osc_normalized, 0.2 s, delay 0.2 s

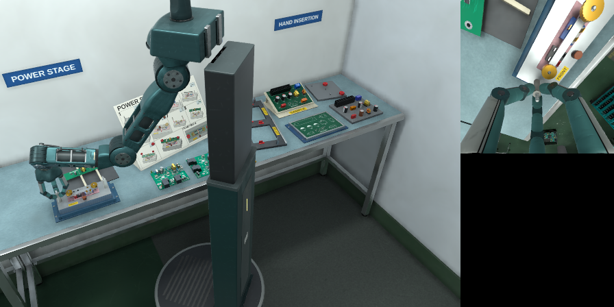R 523 191 89, -1 0 -100, -71 70 1, 10, tips 0 -14 152, 11 6 153, -11 6 153. Base. Camera -454 1007 1145, 25 -74 -62, -95 -32 -1

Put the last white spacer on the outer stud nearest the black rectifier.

[0.000, 0.000, 0.000, 0.000, 0.000, 0.000, 0.75, 0.000, -0.006, 0.002, 0.010, 0.007, 0.002, -0.009, 0.006, 0.000, 0.000, 0.000, 0.000]
